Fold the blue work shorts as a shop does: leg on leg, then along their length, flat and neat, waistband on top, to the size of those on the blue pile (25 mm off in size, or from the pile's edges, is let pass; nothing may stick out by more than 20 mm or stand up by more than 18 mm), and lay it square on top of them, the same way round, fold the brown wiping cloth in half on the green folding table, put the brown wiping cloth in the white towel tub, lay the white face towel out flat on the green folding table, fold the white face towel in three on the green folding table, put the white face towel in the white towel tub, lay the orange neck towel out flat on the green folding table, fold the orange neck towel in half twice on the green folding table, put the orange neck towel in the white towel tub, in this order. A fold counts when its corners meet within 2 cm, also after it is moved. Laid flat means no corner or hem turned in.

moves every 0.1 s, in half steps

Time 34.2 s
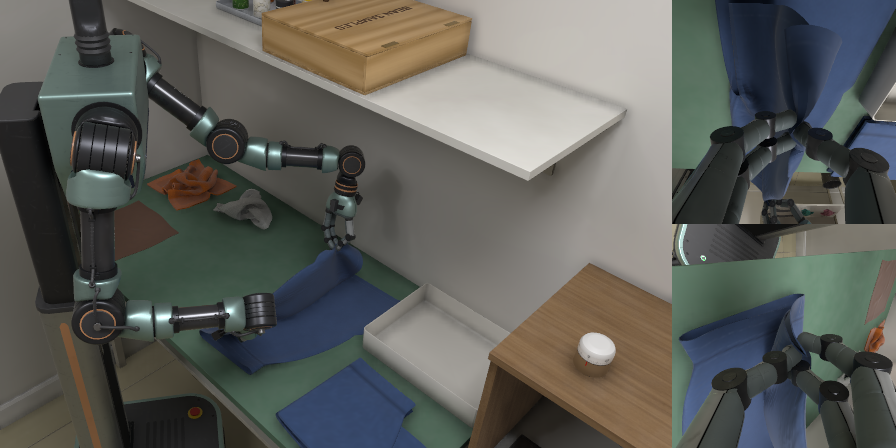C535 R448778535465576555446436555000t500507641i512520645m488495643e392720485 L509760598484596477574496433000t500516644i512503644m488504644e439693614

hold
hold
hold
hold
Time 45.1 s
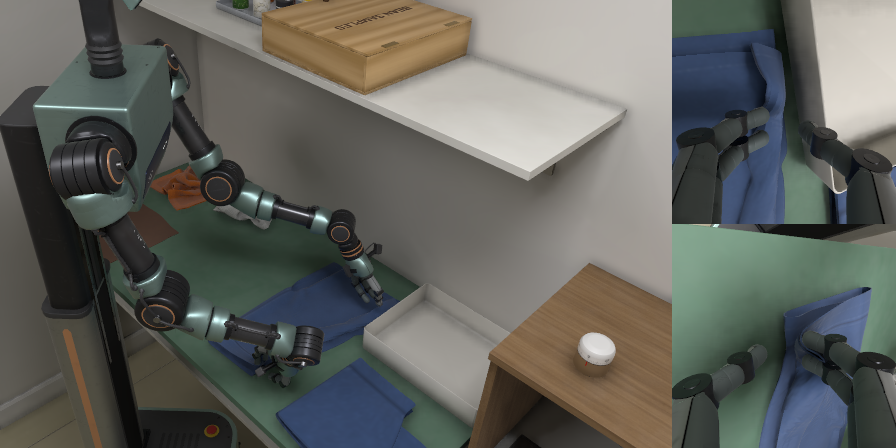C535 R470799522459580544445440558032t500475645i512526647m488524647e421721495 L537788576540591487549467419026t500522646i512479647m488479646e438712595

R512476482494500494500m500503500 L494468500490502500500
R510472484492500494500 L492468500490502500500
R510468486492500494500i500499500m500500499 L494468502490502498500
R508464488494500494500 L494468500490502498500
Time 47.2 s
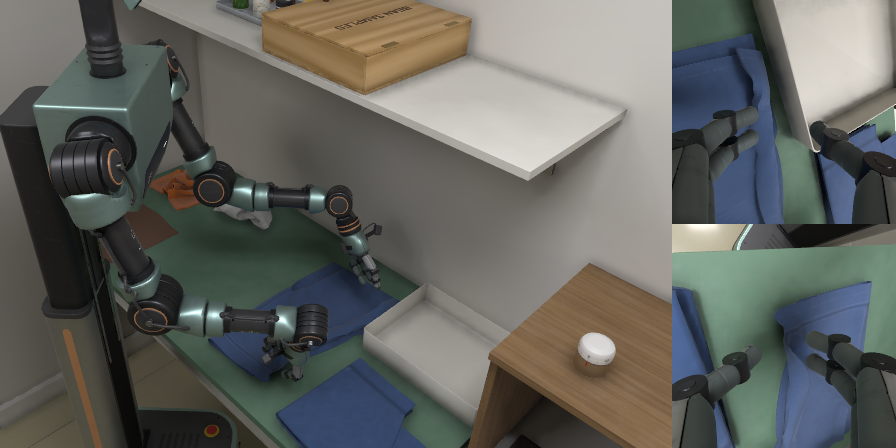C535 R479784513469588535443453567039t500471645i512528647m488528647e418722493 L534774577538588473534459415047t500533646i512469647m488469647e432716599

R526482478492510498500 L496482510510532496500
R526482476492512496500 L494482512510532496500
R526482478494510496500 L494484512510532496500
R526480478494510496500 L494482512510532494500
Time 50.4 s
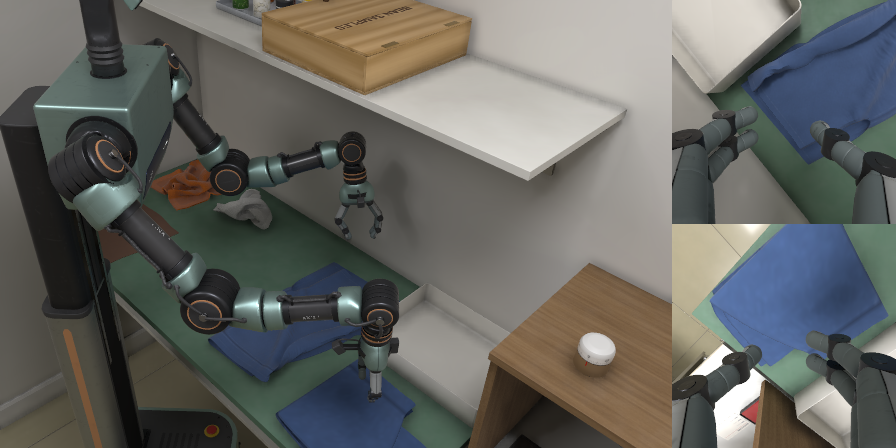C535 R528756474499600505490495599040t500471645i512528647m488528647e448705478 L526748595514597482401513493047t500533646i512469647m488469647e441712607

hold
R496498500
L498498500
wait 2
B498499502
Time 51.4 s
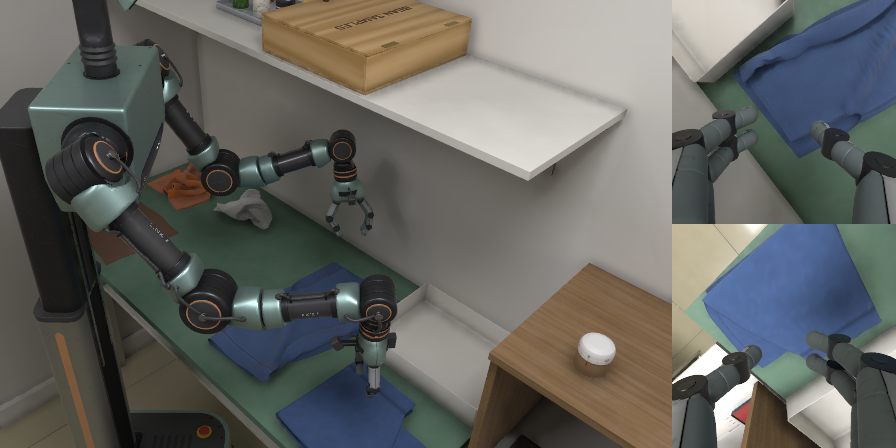C535 R526756477499600505486495599040t500471645i512528647m488528647e445705478 L520749599514598483401513489047t500533646i512469647m488469647e431712607

B459480545
B453476553
B449473558
B445471561
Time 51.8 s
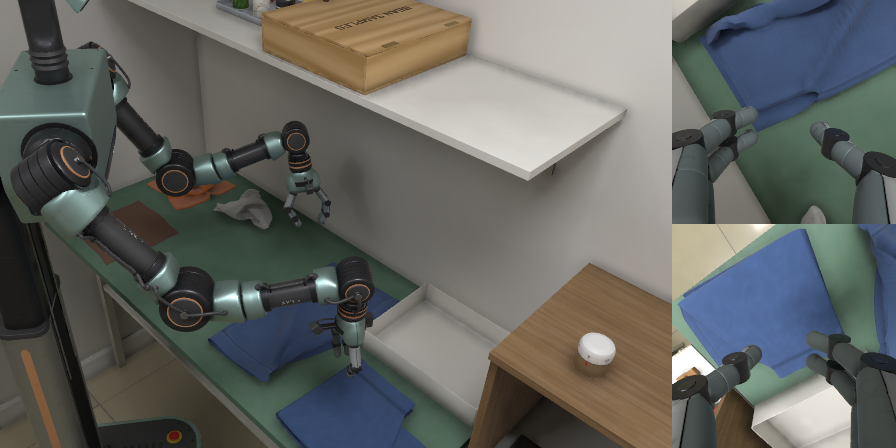C535 R514756491499600505470495595040t500471645i512528647m488528647e436705479 L488748610517597486405513473047t500533646i512469647m488469647e402712604

B441469566
B439468568
B440468568
B442469566
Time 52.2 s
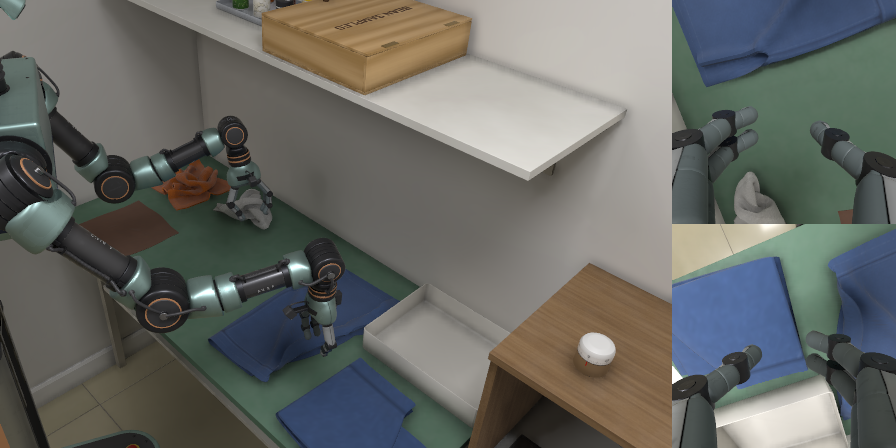C535 R498756505498600504451495587040t500471645i512528647m488528647e424705477 L448748616520597489412513454047t500533646i512469647m488469647e365712592

B444471564
B447473559
B451475555
B457478548
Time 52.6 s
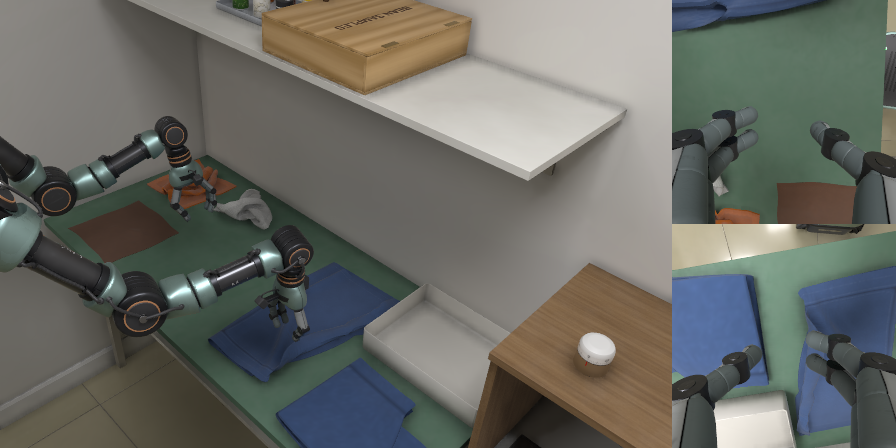C535 R482756514497600504436495577040t500471645i512528647m488528647e414704473 L412748614522597493422513439047t500533646i512469647m488469647e335712576

B464482540
B470485533
B478490524
B487494514
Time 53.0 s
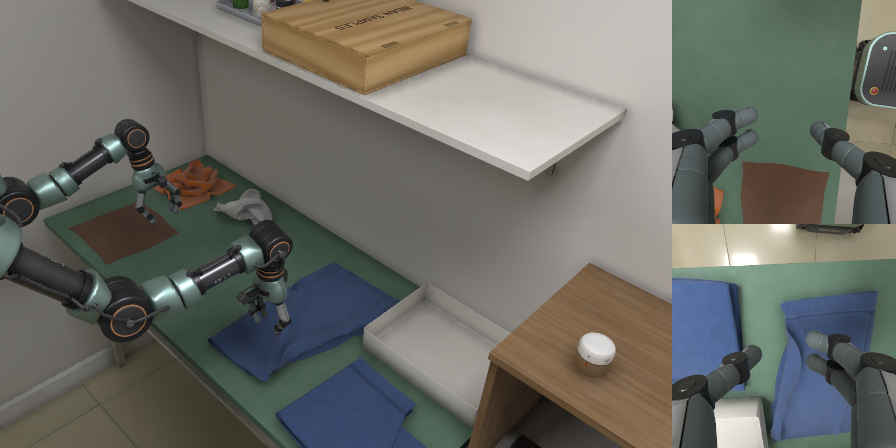C535 R472756517496600504428495570040t500471645i512528647m488528647e409704470 L392748610522597496429513431047t500533646i512469647m488469647e320712564

hold
hold
hold
hold
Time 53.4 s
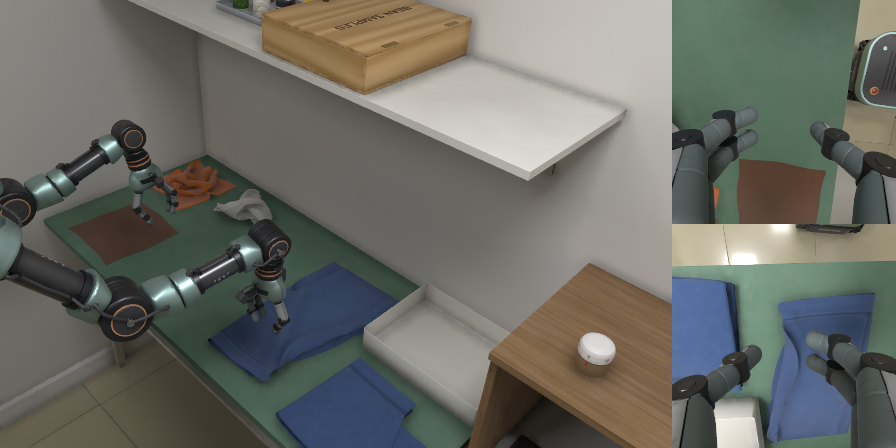C535 R472756519496600504428495569040t500471645i512528647m488528647e408704470 L392749610522597496429513431047t500533646i512469647m488469647e319712563

hold
hold
hold
hold
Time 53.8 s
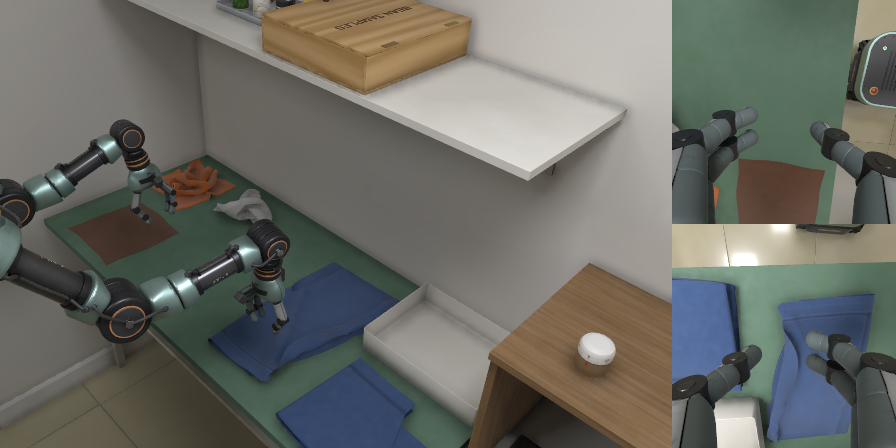C535 R471756518496600504428495569040t500471645i512528647m488528647e408705470 L391748610522597496429513431047t500533646i512469647m488469647e318712563

hold
hold
L498500498
R496506498e502508502 L496506498e502508502
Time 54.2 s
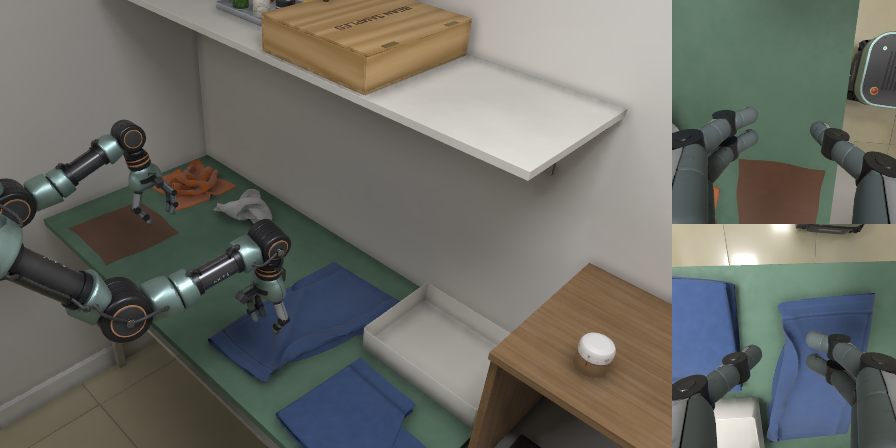C535 R471756518496600504428495569040t500471645i512528647m488528647e408705470 L391748610522597496429513431047t500533646i512469647m488469647e318712563

R496520496e502522502 L496520498e502522502
R498536498e502534504 L498534500e502534502
R500544500e502538504 L500546500e502540502
R498552500e502542504 L498552500e500544502
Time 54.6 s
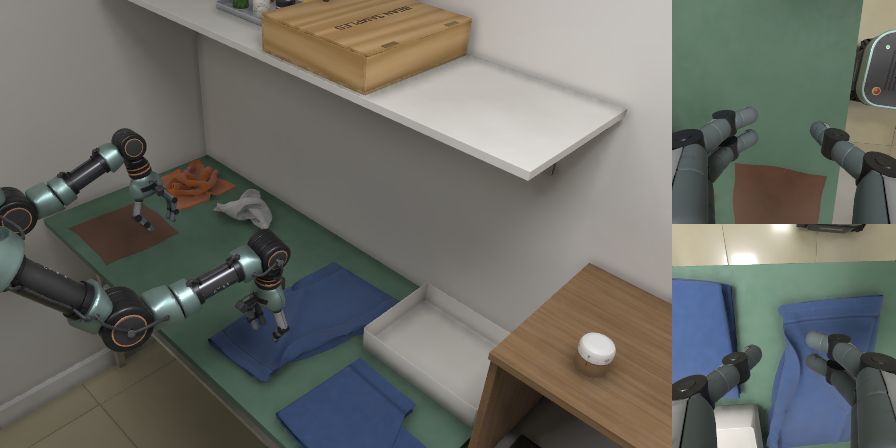C535 R471764518496600504428495569040t500471645i512528647m488528647e408711470 L391756610522597496429513431047t500533646i512469647m488469647e318719563

R498548500e500542504 L496550498e500542500
R496540498e502538504 L498540498e502540502
R496536498e502538502 L498536498e502538502
R498536498e502538504 L498536500e502538504
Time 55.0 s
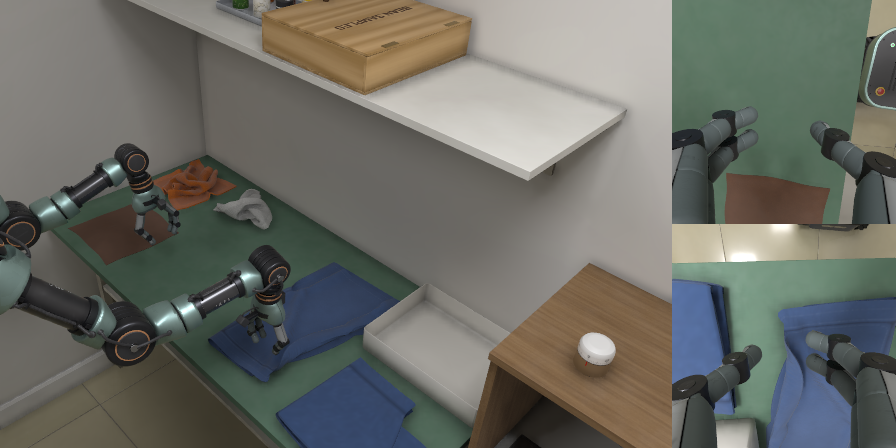C535 R471774518496600504428495569040t500471645i512528647m488528647e408721470 L391766610522597496429513431047t500533646i512469647m488469647e318728563

R500538500e504536504 L498538500e502538504
R498540500e502538504 L498540500e502538502
R498536500e502538502 L498538500e502538502
R498534498e502538502 L498536498e502538502
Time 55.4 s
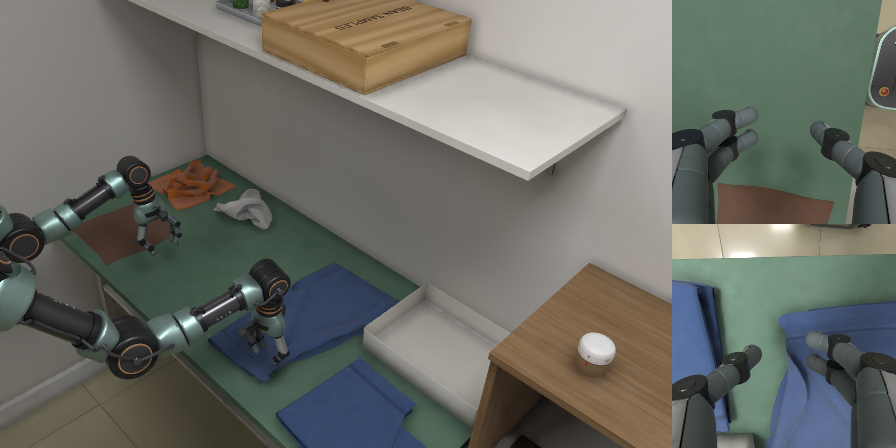C535 R471783518496600504428495569040t500471645i512528647m488528647e408730470 L391775610522597496429513431047t500533646i512469647m488469647e318737563

R498532498e502538502 L498532498e504538502
R498524498e504536502 L498524498e504536504
R498510498 L498510500
R498500500
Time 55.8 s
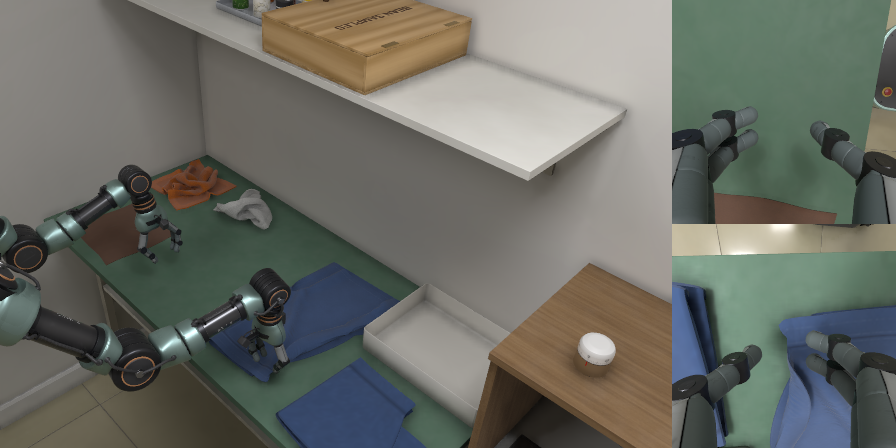C535 R471788518496600504428495569040t500471645i512528647m488528647e408737470 L391781610522597496429513431047t500533646i512469647m488469647e318745563

hold
hold
hold
R498504500
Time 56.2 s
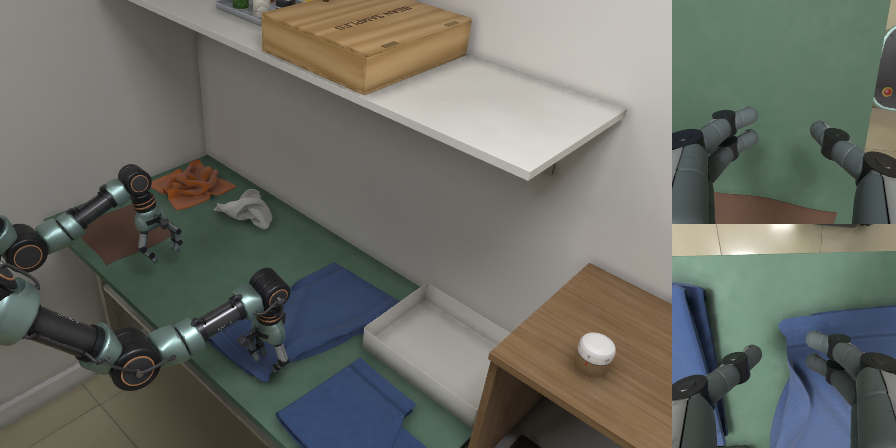C535 R471788518496600504428495569040t500471645i512528647m488528647e408737470 L391780610522597496429513431047t500533646i512469647m488469647e318744563

R498510500
R496516502
R494522502
R496528504502500502500
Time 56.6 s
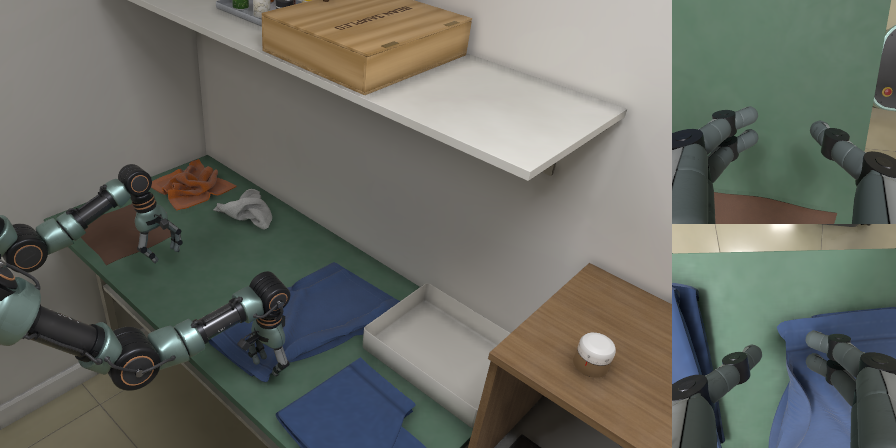C535 R471792518496600504428495569040t500471645i512528647m488528647e408737470 L391781610522597496429513431047t500533646i512469647m488469647e318744563

R496532504
R498530502
R498530500
R496528500
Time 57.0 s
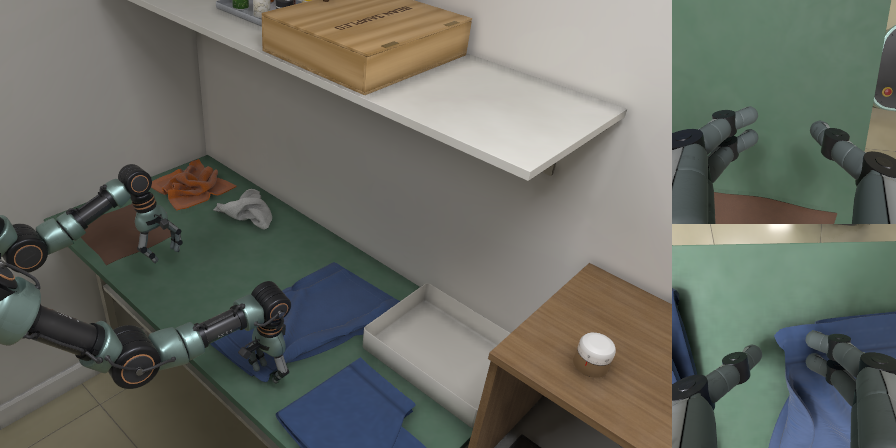C535 R471799519495600504428493569040t500471645i512528647m488528647e408737471 L391781610522597496429513431047t500533646i512469647m488469647e318744563

R496524500
R498518500
R498512500
hold
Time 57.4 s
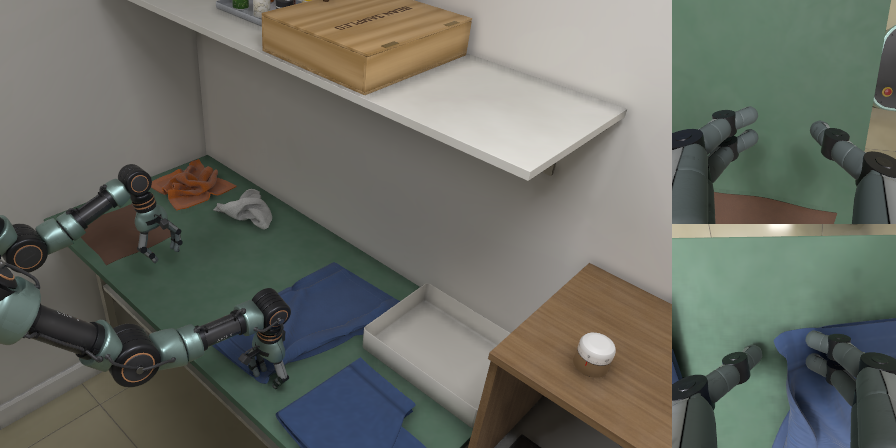C535 R470804519495600504428493569040t500471645i512528647m488528647e408736472 L391781610522597496429513431047t500533646i512469647m488469647e318744563

R498500498
hold
hold
R498498500500502500500t500505500i500494500m500495500
R496500502
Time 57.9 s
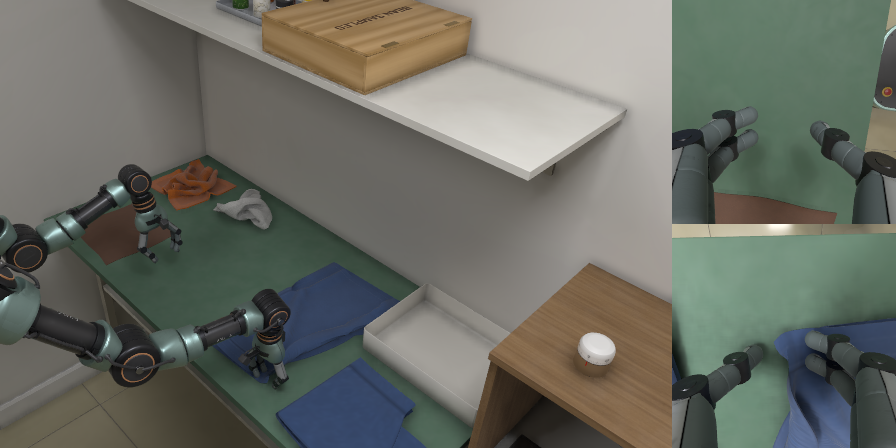C535 R470804519495600505429493570035t500473645i512526647m488526647e408737472 L391781610522597496429513431047t500533646i512469647m488469647e318744563

R494500502m500495500
R494500502t500505500i500494500m500495500
Rt500505500i500494500m500495500
R496500502i500494500m500495500
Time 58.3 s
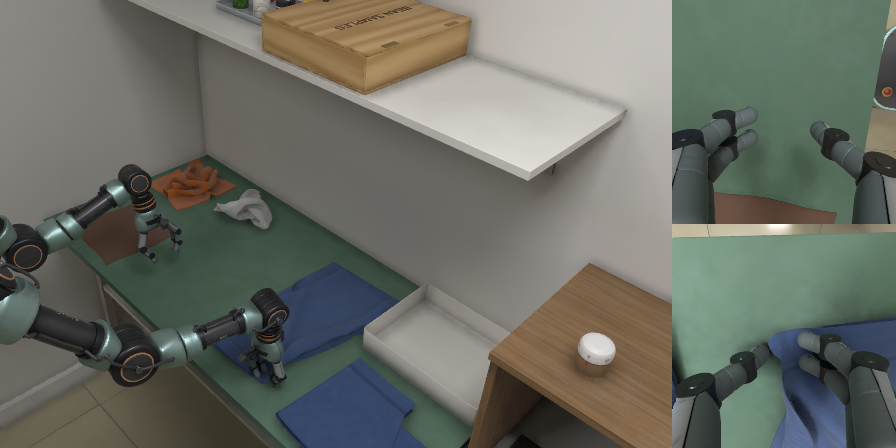C535 R470804520495600505429493570026t500478645i512521647m488521647e407737472 L391781610522597496429513431047t500533646i512469647m488469647e318744563

R494500502t500505500i500494499m500495500
Rt500505500i500494499m500495500
R496500500i500494500m500495500
R496500500t500505500i500495500m500495500
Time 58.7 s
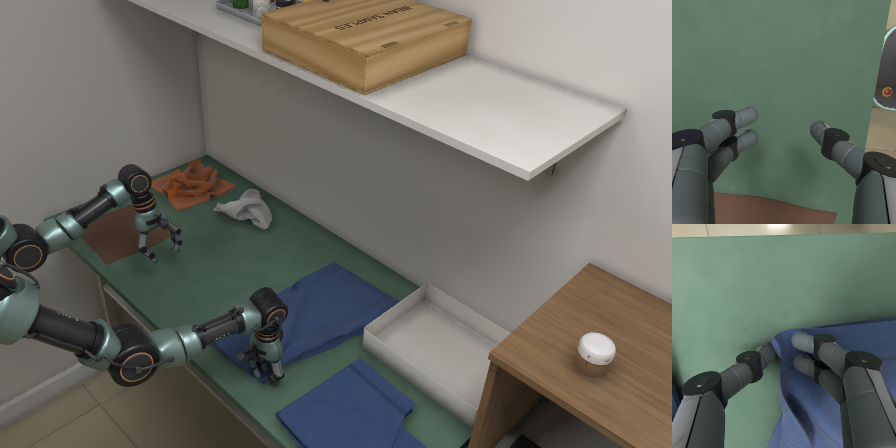C535 R469804521495600505429493570014t500484645i512515647m488516647e407737472 L391781610522597496429513431047t500533646i512469647m488469647e318744563

R496500500t500505500i500495500m500495500
R496500500t500505500i500494500m500495500
R496502500t500505500i500494500m500495500
R496502500t500505500i500494500m500494500
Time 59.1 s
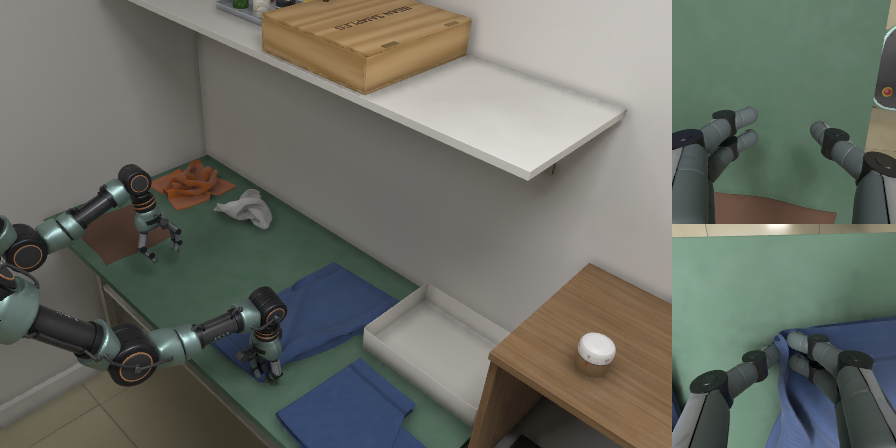C535 R469804521495600505428493570006t500488646i512511647m488512647e406737473 L391781610522597496429513431047t500533646i512469647m488469647e318744563

R496502500t500505500i500493499m500494500
Rt500506500i500493499m500494500
Rt500504499i500492499m500493499
Rt500502499i500497499m500492499
Rt500509496i500493497m500493497
Rt500521490i500484492m500485492
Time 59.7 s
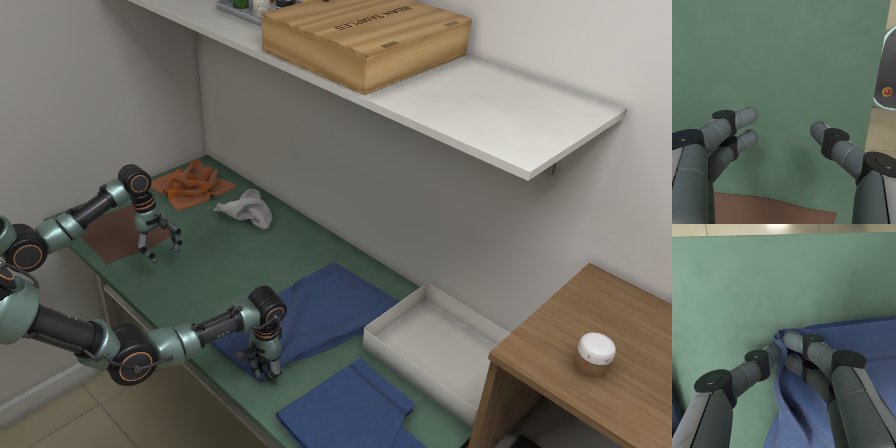C535 R468804522495600505428493570000t500490647i512507648m488507648e406737473 L391781610522597496429513431047t500533646i512469647m488469647e318744563

Rt500531482i500476487m500477487
Rt500534478i500473484m500474485
hold
Ri500473485
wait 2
R494496498500500500500
R492488502502500500500
R488478506
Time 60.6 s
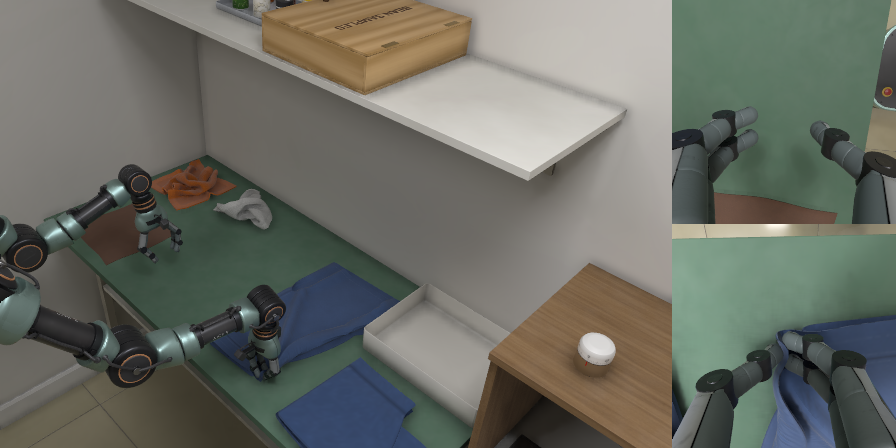C535 R468802522495600506428493569000t500491646i512506647m488507647e406738472 L391781610522597496429513431047t500533646i512469647m488469647e318744563

R486468510502500500500t500532479
R484460514504500500500
R480456514504500500500
R478456516504500500500
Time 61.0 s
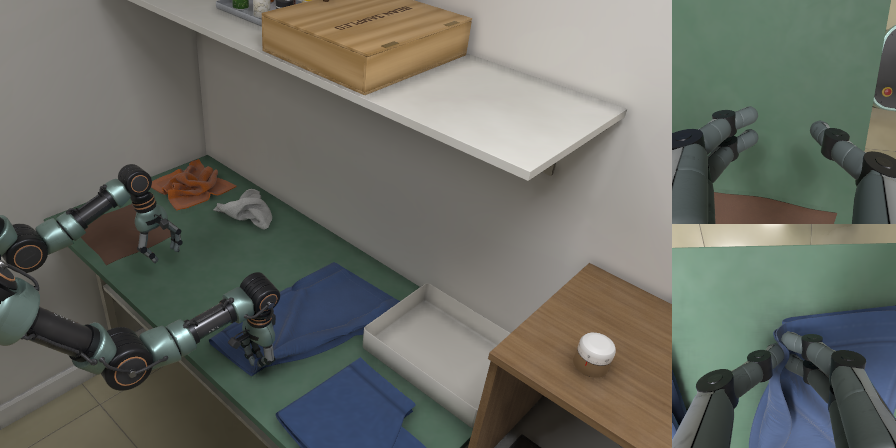C535 R464794525495600508428491569000t500492646i512506647m488507647e403739472 L391781610522597496429513431047t500533646i512469647m488469647e318744563

R478458518506500502500
R478460518506500502500
R478460518506500502500
R476460520506500504500
